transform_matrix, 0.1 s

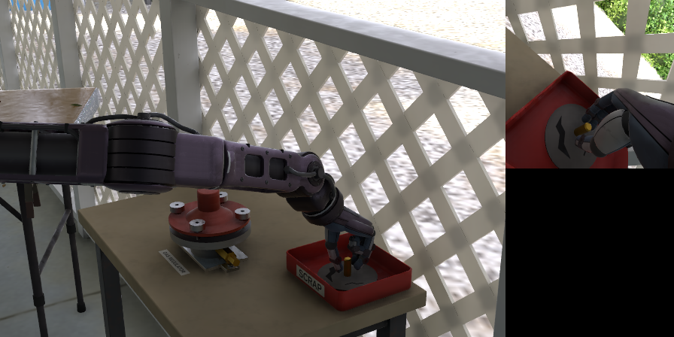R 581 -492 30, 0 0 -100, 94 -35 0, 18, tips 13 25 105, 20 57 105, 5 54 105, -9 36 47, -19 35 43. Base. Camera -300 -1114 613, 68 64 -36, 67 -74 -3
matrix: 0.354 0.935 0.001 0.581 0.935 -0.354 -0.004 -0.492 -0.003 0.003 -1.000 0.030; gripper: 0.018; thumb: 0.013 0.025 0.105; index: 0.020 0.057 0.105; middle: 0.005 0.054 0.105; ring: -0.009 0.036 0.047; little: -0.019 0.035 0.043
base: 0.000 0.000 0.000

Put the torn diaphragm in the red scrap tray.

matrix: 0.353 0.935 0.001 0.581 0.935 -0.353 -0.004 -0.492 -0.004 0.003 -1.000 0.030; gripper: 0.032; thumb: 0.013 0.017 0.104; index: 0.020 0.061 0.105; middle: 0.005 0.062 0.105; ring: -0.009 0.034 0.051; little: -0.018 0.034 0.046
